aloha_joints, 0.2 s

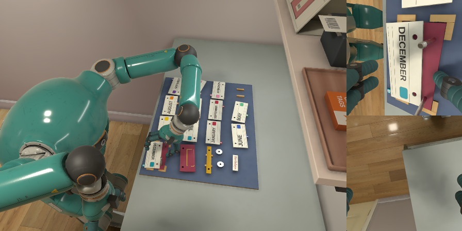R joints 46 134 9 106 137 -99 -59, 371 -346 1073, 0 0 -100, 0 100 0, 126, tips 0 -75 146, 12 74 147, -12 74 147. L joints 124 55 -83 108 -52 86 84, 364 57 865, -47 -6 -88, 87 11 -47, 69, tips 0 45 146, 12 -40 147, -12 -41 147. Torso joints 337. Base. Camera 615 -610 1754, -20 68 -70, 96 27 0
[2.171, 0.968, -1.454, 1.888, -0.906, 1.499, 1.459, 0.54, 0.000, 0.045, 0.146, 0.012, -0.040, 0.147, -0.012, -0.041, 0.147, 0.801, 2.337, 0.161, 1.852, 2.389, -1.728, -1.032, 1.00, 0.000, -0.075, 0.146, 0.012, 0.074, 0.147, -0.012, 0.074, 0.147, 0.337, 0.000, 0.000, 0.000]

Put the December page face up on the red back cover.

[2.230, 0.988, -1.461, 2.005, -1.011, 1.445, 1.567, 0.59, 0.000, 0.049, 0.146, 0.012, -0.041, 0.147, -0.012, -0.041, 0.147, 0.804, 2.336, 0.159, 1.853, 2.389, -1.729, -1.031, 1.00, 0.000, -0.075, 0.146, 0.012, 0.074, 0.147, -0.012, 0.074, 0.147, 0.337, 0.000, 0.000, 0.000]
